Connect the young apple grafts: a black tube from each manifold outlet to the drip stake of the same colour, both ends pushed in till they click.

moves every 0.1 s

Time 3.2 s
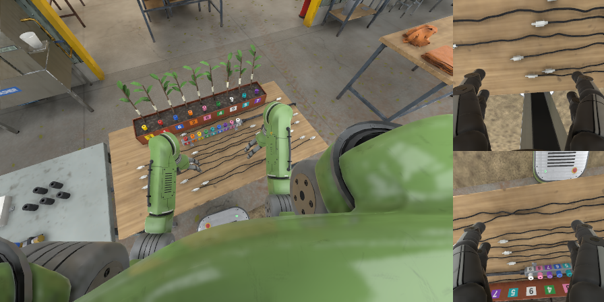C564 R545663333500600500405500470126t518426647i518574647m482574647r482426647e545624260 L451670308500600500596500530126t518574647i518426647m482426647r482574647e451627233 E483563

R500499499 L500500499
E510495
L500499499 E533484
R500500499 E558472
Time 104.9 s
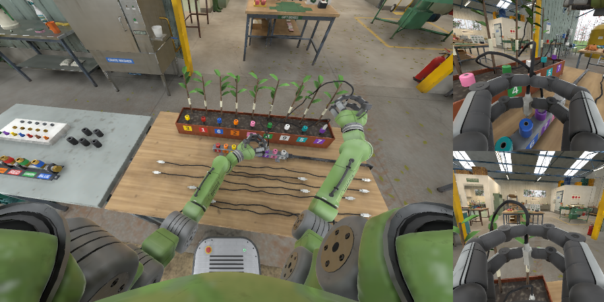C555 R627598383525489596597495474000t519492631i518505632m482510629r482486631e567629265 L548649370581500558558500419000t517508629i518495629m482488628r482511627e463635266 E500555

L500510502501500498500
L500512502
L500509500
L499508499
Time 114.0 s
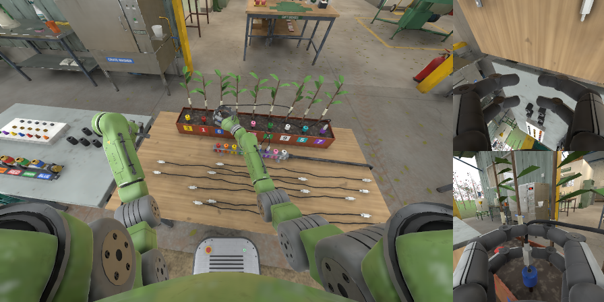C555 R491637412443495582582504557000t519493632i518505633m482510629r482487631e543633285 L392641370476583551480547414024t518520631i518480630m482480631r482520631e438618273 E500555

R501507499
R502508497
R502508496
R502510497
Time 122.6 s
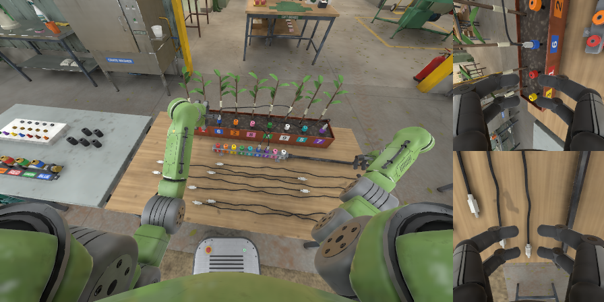C555 R661664331500600501512499599024t518480630i518520631m482520631r482480631e601608282 L475624387511569572488573432024t518520631i518480630m482480631r482520631e457616274 E500555

R499498499499500500500 L499499499
R499499499
hold
hold
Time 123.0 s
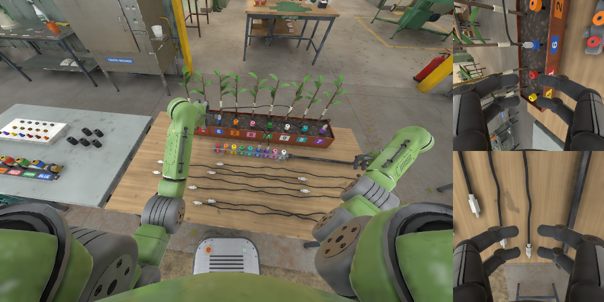C555 R661664331500600500512500599024t518480630i518520631m482520631r482480631e601607283 L475624387512569572488573432024t518520631i518480630m482480631r482520631e457616274 E500555

hold
R498498499
R497498500
hold
hold
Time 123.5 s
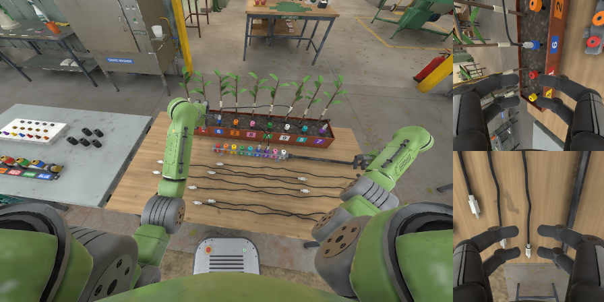C555 R661664331500600500512500599024t518480630i518520631m482520631r482480631e601607283 L475624387512569572488573432024t518520631i518480630m482480631r482520631e457616274 E500555

hold
B499496500
B497486501
B493472502
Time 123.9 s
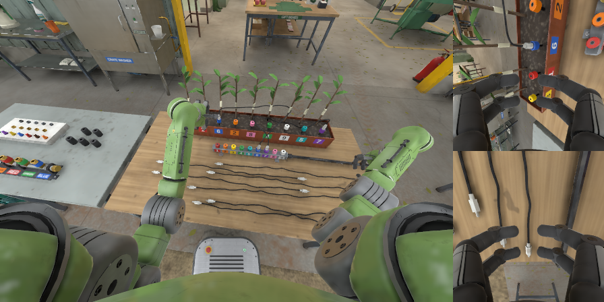C555 R661663331500600500512500599024t518480630i518520631m482520631r482480631e603607282 L476624387512569572489573432024t518520631i518480630m482480631r482520631e458616274 E500555

B491462503
B490458503
B492463502
B494475501
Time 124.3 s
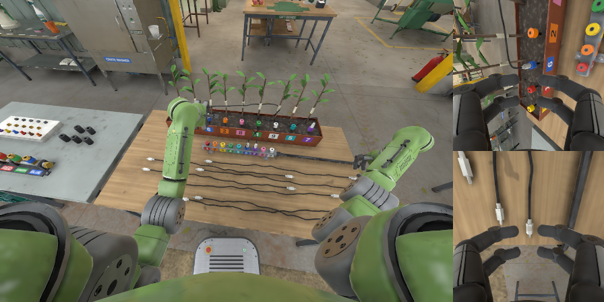C555 R660664331499600500512500599024t518480630i518520631m482520631r482480631e599607283 L474623387511569572488573432024t518520631i518480630m482480631r482520631e455616275 E500555

hold
hold
hold
hold
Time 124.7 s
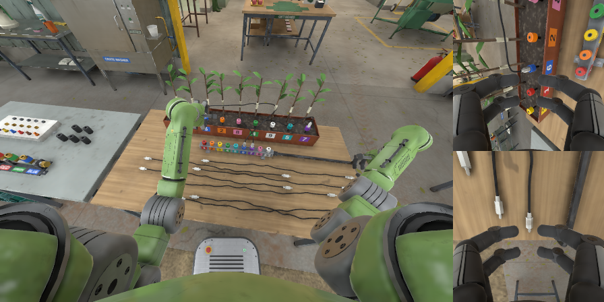C555 R660663331500600500512500599024t518480630i518520631m482520631r482480631e601608283 L474624388512569572489573432024t518520631i518480630m482480631r482520631e457616274 E500555

hold
hold
hold
hold
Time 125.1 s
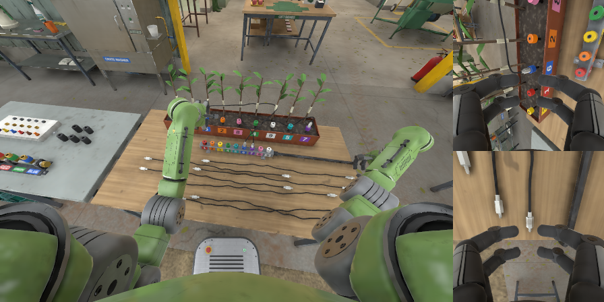C555 R660664331499600500512500599024t518480630i518520631m482520631r482480631e600607283 L475624387511569572488573432024t518520631i518480630m482480631r482520631e456616275 E500555

hold
hold
L497496485496500503500
L498494470491500505500
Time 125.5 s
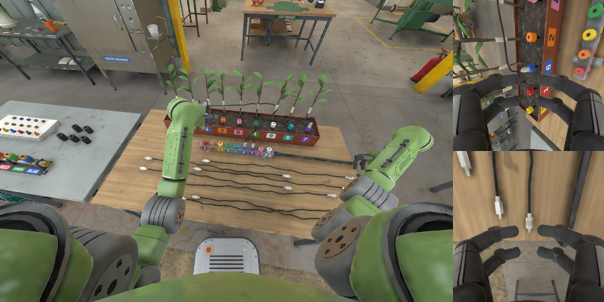C555 R661664331500600500512500599024t518480630i518520631m482520631r482480631e601607283 L475624385511570570487571431024t518520631i518480630m482480631r482520631e457615274 E500555

R501499498 L496502458485501506500
L492517454481500505500
L490533458479500503500
R498498499 L491544466477499502500e499499498
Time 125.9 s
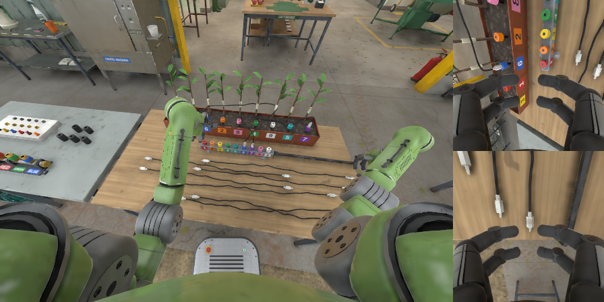C555 R661664331500600500512500599024t518480630i518520631m482520631r482480631e601607283 L472630368505585552483552416024t518520631i518480630m482480631r482520631e456612269 E500555

R499499499 L493552477475499502500e501500510
L496554485475499502500
L498552491477499502500
L499546494479499502500
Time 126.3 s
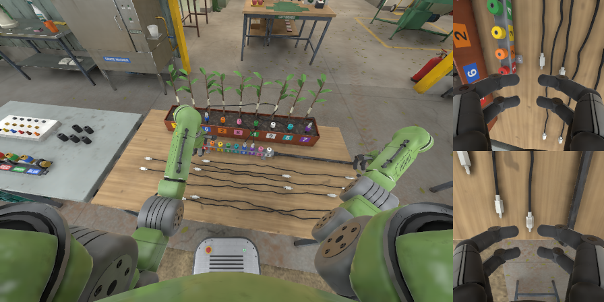C555 R661664331500600500512500599024t518480630i518520631m482520631r482480631e601607283 L470652360502598520483520404024t518520631i518480630m482480631r482520631e457612274 E500555

L499535497482499502500
R499498498 L499525498487499501500
L499513498493499500500
hold
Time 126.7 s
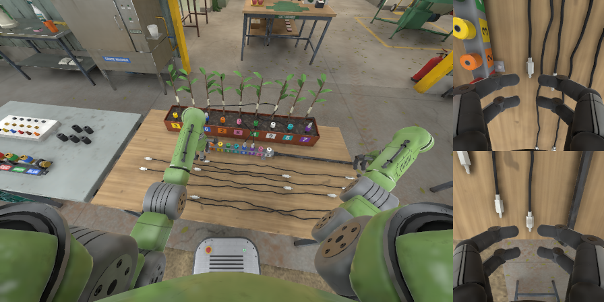C555 R661664331500600500512500599024t518480630i518520631m482520631r482480631e601607282 L470664359500600500484500401024t518520631i518480630m482480631r482520631e458610282 E500555

hold
hold
L500500499
R497501500 L505505499
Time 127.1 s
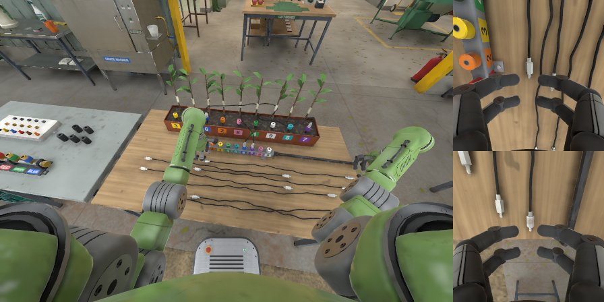C555 R661664331500600500512500599024t518480630i518520631m482520631r482480631e601607283 L470664359500600500484500401024t518520631i518480630m482480631r482520631e458610283 E500555

R494504501 L514513498500498500500
R490508501 L520521496500497500500
R488511502501501499500 L520527496501497500500
R487512502 L514527497
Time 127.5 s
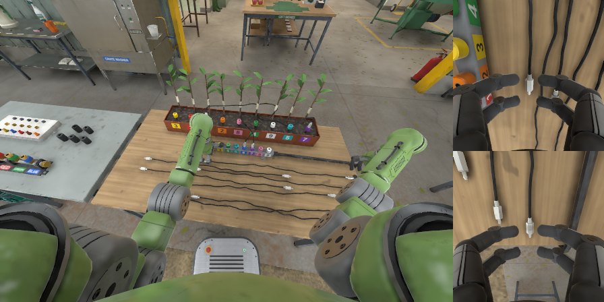C555 R658668332500600500512500599024t518480630i518520631m482520631r482480631e598610282 L477672358500600500488500401024t518520631i518480630m482480631r482520631e460613282 E500555

R487513502 L506522499
R489514501 L501515501500501500500
R493515500 L499509502500502500500
R496516500 L499503502501503500500
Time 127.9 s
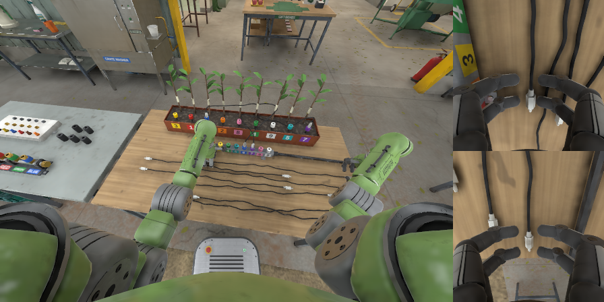C555 R654674332500600500513500599024t518480630i518520631m482520631r482480631e596614281 L479680358500600500487500401024t518520631i518480630m482480631r482520631e461615283 E500555

R498518500 L499500502501503500500
R499517499 L500502501
R499515499 L500505501500501499500
R499510499 L499508499
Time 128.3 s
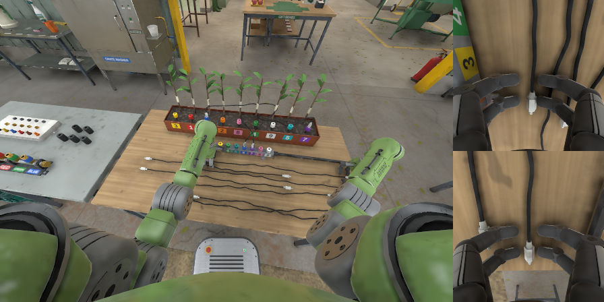C555 R654681333500600500513500599024t518480630i518520631m482520631r482480631e595616281 L479681359500600500484500401024t518520631i518480630m482480631r482520631e461616284 E500555

R499506499 L498507499
L498507499
R498505499
Rt500503501i500495501m500495501r500504501 Lt500496500i500505500m500505500r500496500
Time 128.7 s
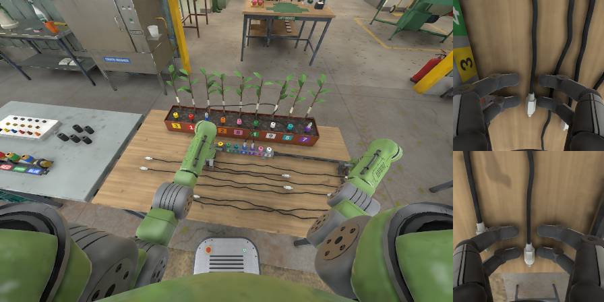C555 R654682334501600501513499599024t518480630i518520630m482520630r482480630e596616283 L480682360500600501484501401024t518520630i518480630m482480630r482520630e462616285 E500555

Lr500496501
Rt500503501r500504501
R498505499t500503500i500495500m500495500r500505500 L499506499t500497501i500504501m500504501r500496501
Ri500495500m500495500r500505500 Lt500497501i500504501m500504501r500496501
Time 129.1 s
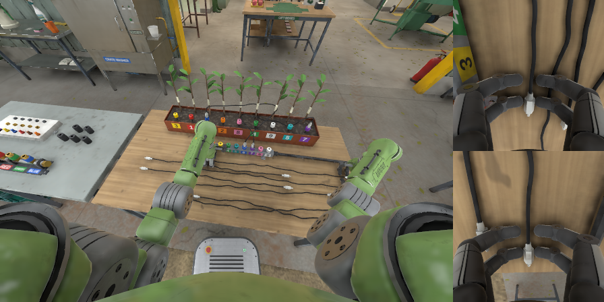C555 R654682334501600501513499599016t518483630i518515630m482515631r482484630e596616283 L480682360500600501484501401016t518517630i518485630m482485630r482518630e462616286 E500555

Rt500503500i500495500m500498500r500502500 Li500504501m500504501r500496501
Rt500503501i500495500m500501500r500499500 Lt500496500i500505500m500505500r500495500
Rt500504501i500495500 Lt500496500i500505500m500499500r500501500
Lt500496500i500505500m500499500
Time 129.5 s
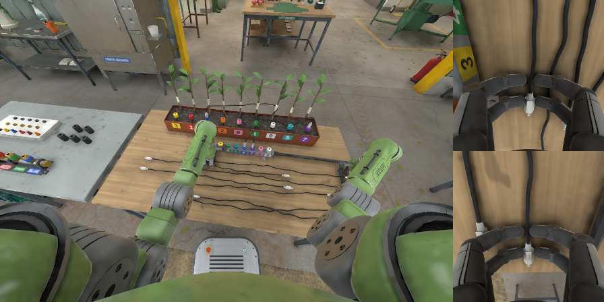C555 R654682334501600501513499599006t518487630i518509630m482515630r482485630e596616283 L480682361500600501484501401008t518514630i518490631m482488631r482517630e462616285 E500555

Rt500503501i500496501 Lt500496500i500505500
Rt500503501i500496501 Li500505500
Ri500496501 Lt500496501
Rt500503500i500495500 Lt500501500i500505500
Rt500503498i500493496m500493497r500507497 Li500505500
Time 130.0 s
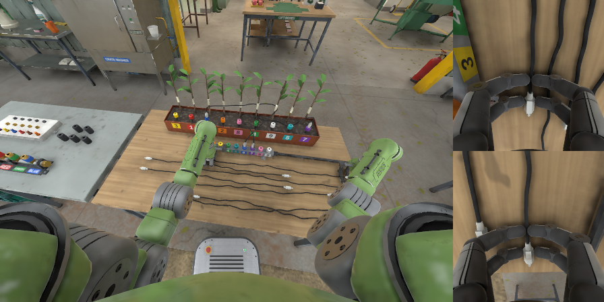C555 R654682334501600501513499599002t518489631i518507631m482515631r482484630e596616283 L480682361501600501484501401001t518511631i518494631m482487630r482517630e462616285 E500555

Rt500514490i500478483m500478485r500522486
Rt500522482i500468469m500467472r500532473 Li500501500
Rt500524480i500466465m500466469r500534469 Lt500489494i500514490m500515491r500484492
Ri500466467m500468472r500534471 Lt500480486i500527476m500528478r500471480
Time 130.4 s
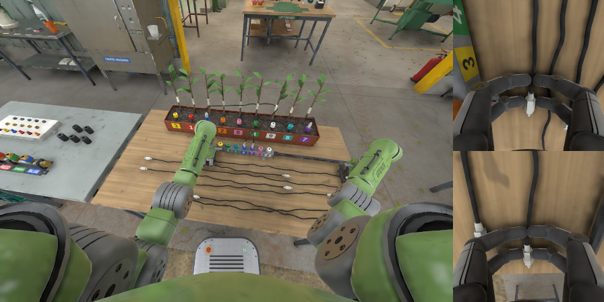C555 R654682333500600501513499599000t518492628i518505628m482511627r482486628e596616282 L480682360500600501484501401000t518512630i518496630m482489629r482517629e462616285 E500555

Rt501522483i500467468m500469474 Lt500474479i500533464m500534468r500464469
Rt501522484i500467469r500534472 Lt500475480i500533465m500532470r500466471
R498498498 L499501499t500476481m500531473r500466473
R498492499 L499494499i500533466m500532473
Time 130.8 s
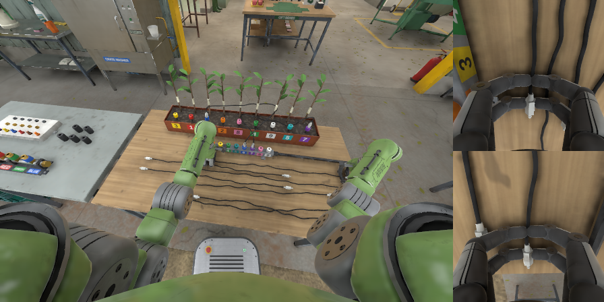C555 R654682333500600501513499599000t518492628i518506629m482511627r482486628e596616282 L479682360500600500484500401000t519510628i518497629m482491627r482515627e462616285 E500555

R499485499t501522481i500467466 L499487499t500476481r500466473
R499479499t501523481i500466466m500468474 L499481499i500534465
R499483498500501500500t500523480i500465465 L499484498t500475480i500535464m500533471r500465472
R499490498 L499491498t501475479i500536463m500535471
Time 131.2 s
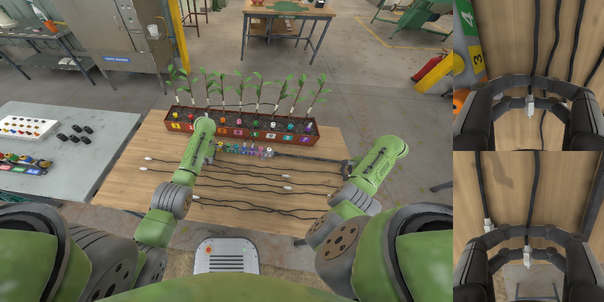C555 R654676332501600501513499599000t519492629i518505629m482511627r482486628e595615281 L479676359500600501484501401000t517509629i518496630m482490628r482514628e461614283 E500555

Rt499523481i500466466 Lm500535470
Lt501474479r500465471
hold
Rt501523479i500467464 Li500535461
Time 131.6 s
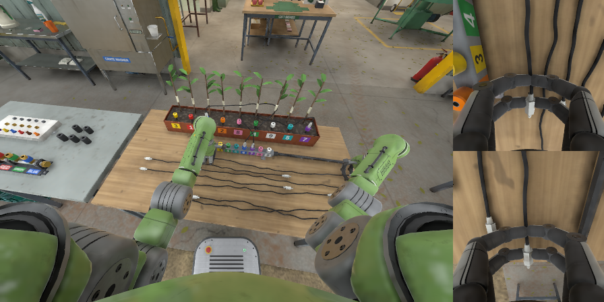C555 R654675333500600500514500599000t517493630i518505630m482511627r482487628e595614281 L479675359500600500484500401000t519507629i518499630m482491628r482515629e461613284 E500555

Ri500466463m500467473r500535471 Li500534463r500464470
R498496498t501523478 L499497498
R496484497 L501486497
R494471492t501524477i500465462m500466471r500536469 L503475494
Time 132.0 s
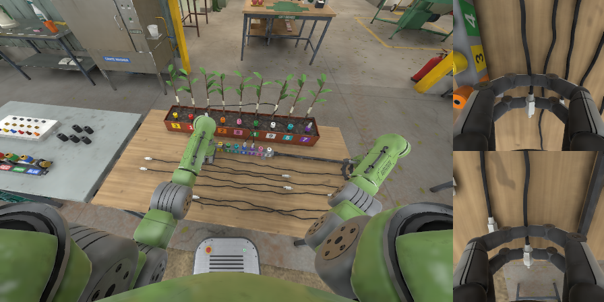C555 R653673332500600500513500599000t518493630i518505631m482511627r482487629e595614281 L480673359500600500484500401000t519507629i518498629m482491628r482515629e461613283 E500555

R492472473500500501500t501524477i500464461m500465471 L503472479
R491481452500501502500 L501476463500499499500
R490489439500501502500t501525476i500463460m500464470r500537468e484515466 L500475457504498497500e492504459
R488492437i500462459 L500472462508496495500e490511457
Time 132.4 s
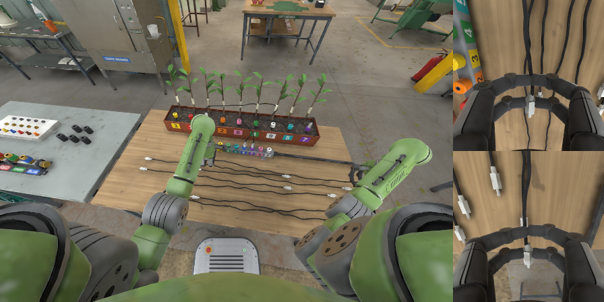C555 R650664316499600501514499599000t517494630i518505631m482511628r482487629e589617270 L481662347502600503485504401000t519507629i518498629m482491628r482515629e459611271 E500555

R484494443503501501500 L502466480512494492500e491513467
R481493457507503501500m500464469r500537467 L505460500515492489500
R480491492513506503500t502527476m500464468 L509457513516492487500
R481488526519508505500 L514458517515492485500
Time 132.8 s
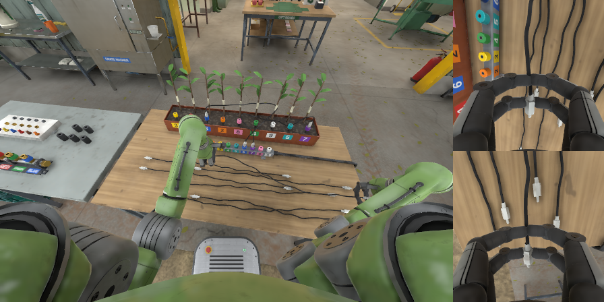C555 R643660302499599512518488598000t517493631i518504632m482511628r482487630e580621259 L484646346515596525497525403000t519507629i518498629m482491628r482515629e457614261 E500555

R483486547521509507500t501527475r500538466 L521464517512493483500
R484483553522510509500m500464468 L528471516510495480500
R484479554522510510500i500463460 L534479515508497478500
R482475552521509511500i500463459 L536486514506498477500
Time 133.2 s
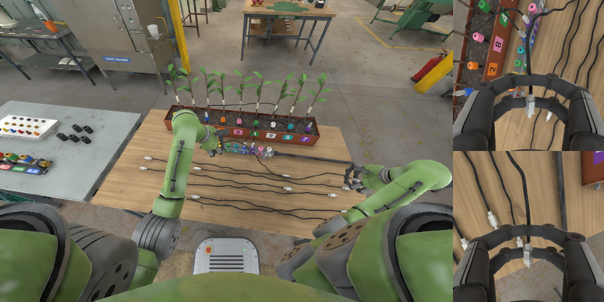C555 R636653323492590542534463587000t519494631i518504632m482511629r482487630e578620259 L495633353536584540514538408000t519507629i518498629m482491628r482515629e456614261 E500555

R481471549521509512500 L537491515504498477500
R481467547521509513500 L536494516503497477500
R481464545520509513500 L533494517503496477500
R480461544520509514500 L530492517503496476500
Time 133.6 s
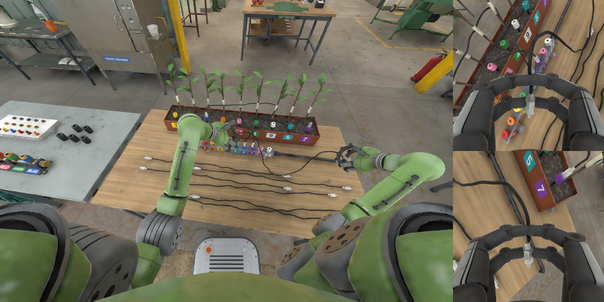C555 R629640344484573566552449569000t519494632i518505632m482511629r482487630e578619261 L511629360559567545530535411000t520507629i518498630m482491628r482515629e457618263 E500555

R479458540519509515500 L524488517504495477500
R479457537519508516500 L519485517504494477500t498475477i500535460
R477455535518507517500 L513482515504493477500
R475455533518506518500 L509480514504492477500
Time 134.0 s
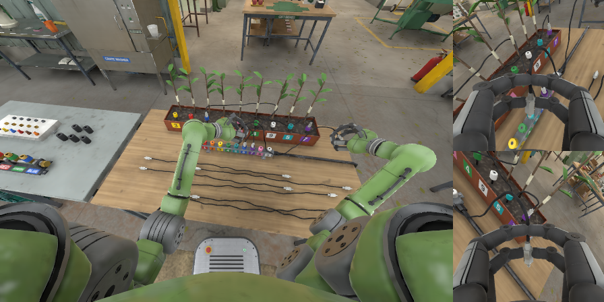C555 R620622361479550584571448548000t519494632i518505632m482511629r482487630e576618263 L521622368573543554547526416000t518508630i518497631m482491628r482515629e457621264 E500555

R472458533517505519500 L504478512504492478500
R470463535516504520500 L501478510504493478500t501475480i500535463
R468471537514503522500 L497484508503493478500
R466479539512503523500 L495496505503494478500
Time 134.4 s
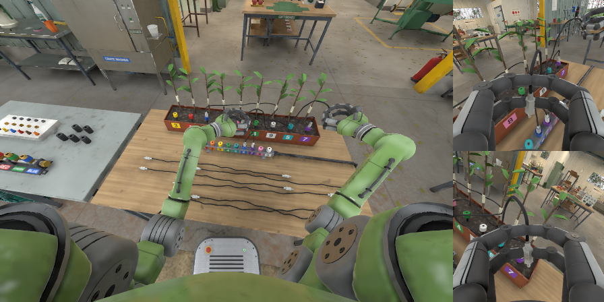C555 R608606376474523594586462533000t519494632i518505632m482511629r482487630e574619266 L522613373576517563562513422000t518509631i518498631m482491628r482515629e457625262 E500555

R464492542510502525500 L495518503502496481500t500474477i500535460
R463504543508502524500 L496540501501497486500m500534468
R466523538505502521500 L496552501501498492500t500475476
R472539530503502517500 L496554501501498497500r500464469
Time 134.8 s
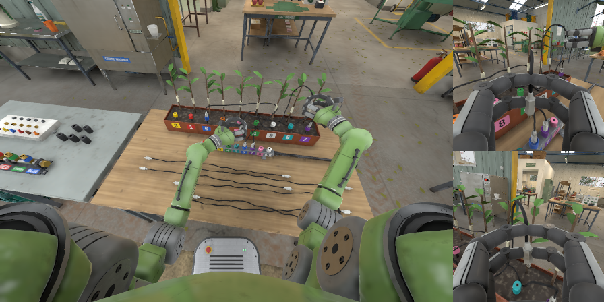C555 R594607394473504596596489528000t519494632i518505632m482511629r482487630e569622271 L521626375575500567567500425000t519508631i518497632m482491629r482515629e456633258 E500555

R483550519502502511500 L496550502500497499500
R492552509501502506500 L495545503500496500500i500535461
R498545502 L495536504500496501500t499475478i500535462
R500533499500501500500 L495526503499497501500
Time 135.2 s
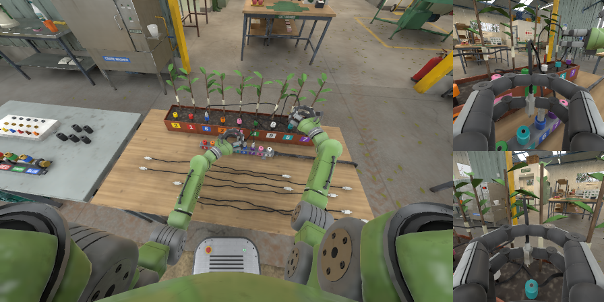C555 R589627399475500597597500525000t519494632i518505632m482511629r482487630e567628271 L519645376571500570570500429000t519509630i518498630m482491628r482515629e455638257 E500555

R501518499 L497514501
L498505500
hold
hold
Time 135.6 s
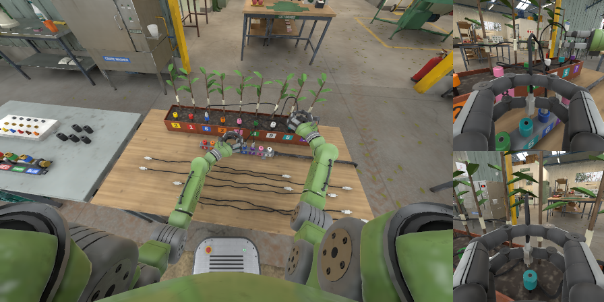C555 R590632399475500597597499525000t519494632i518505632m482511629r482487630e567629272 L518649377570501571571500430000t518508630i518498630m482491628r482515629e456639258 E500555

Ri500462457
R499499499
hold
R500499499 L500499500
hold
L500499499
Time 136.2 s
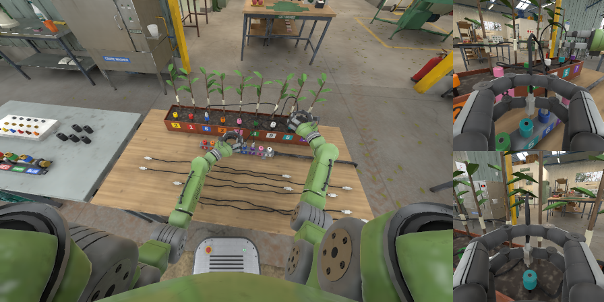C555 R590632399475500597597499525000t519494631i518505632m482511629r482487630e567629272 L518649377570501571571500430000t518508630i518498630m482491628r482515629e456639258 E500555

R499499499
L500499499
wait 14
Ri500463458
hold
hold
hold
hold
hold
hold
hold
hold
R500507500503500502500 L498505502500500499500
